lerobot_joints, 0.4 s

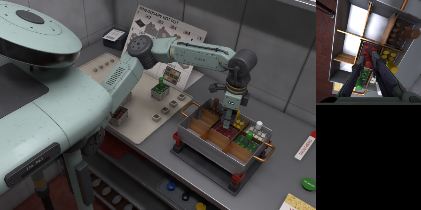R joints -11 114 76 92 -114 -102 -13, 606 -322 190, 1 0 -100, 96 28 0, 18. Torso joints 617. Base. Camera -165 -603 945, 59 45 -66, 64 -77 4
{"j1.pos": -10.6, "j2.pos": 113.5, "j3.pos": 76.1, "j4.pos": 91.9, "j5.pos": -114.2, "j6.pos": -101.7, "j7.pos": -13.3, "grip.pos": 15, "t1.pos": 617.0, "forward.pos": 0.0, "left.pos": 0.0, "turn_left.pos": 0.0}

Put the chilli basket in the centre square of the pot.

{"j1.pos": -10.8, "j2.pos": 112.6, "j3.pos": 76.5, "j4.pos": 93.0, "j5.pos": -113.5, "j6.pos": -101.0, "j7.pos": -13.6, "grip.pos": 9, "t1.pos": 617.1, "forward.pos": -0.1, "left.pos": -0.1, "turn_left.pos": 0.0}
